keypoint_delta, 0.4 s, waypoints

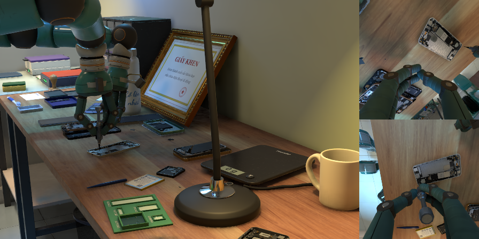R -211 318 1177, 0 100 0, 86 0 50, 4, tips 0 -10 145, 12 8 146, -12 12 146. L -202 335 1324, -20 95 -24, -33 -29 -90, 0, tips 0 4 144, 12 -4 146, -12 -5 146. Base. Camera 391, -1 25 97, 100 2 0

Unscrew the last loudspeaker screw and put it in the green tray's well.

R503499501503501517498501482t500519490i500490495m500479490 L500500500t500498499i500501499m500501500 B500500500
